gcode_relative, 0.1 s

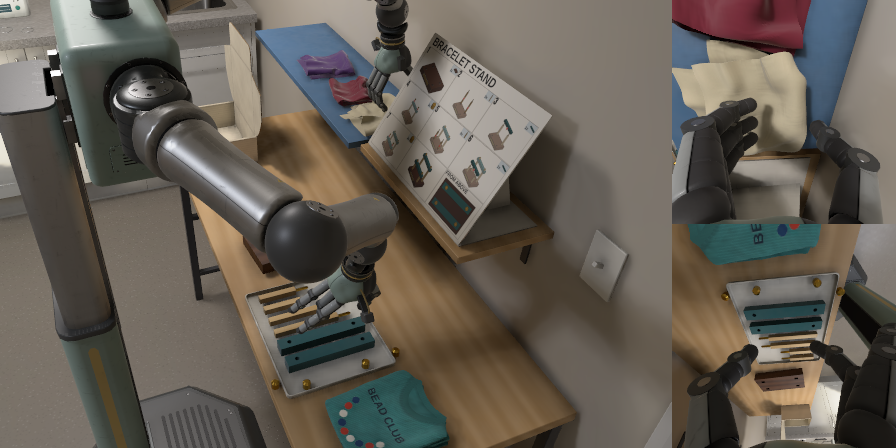R 374 -309 206, 0 27 -96, -100 1 1, 60, tips 0 -40 145, 23 102 130, 0 38 146, -23 103 129. L 724 183 385, 13 0 -99, 99 0 13, 61, tips 0 40 145, 23 -39 146, 0 -38 147, -23 -39 147. Base. Camera -17 -1105 1113, 33 72 -61, 92 -39 3

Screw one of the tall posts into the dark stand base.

T1 G91 G1 X0.0 Y0.0 Z0.0 A0.0 B0.0 C0.0 S60.5
T2 G91 G1 X0.2 Y0.3 Z4.6 A0.1 B-0.3 C0.0 S61.3
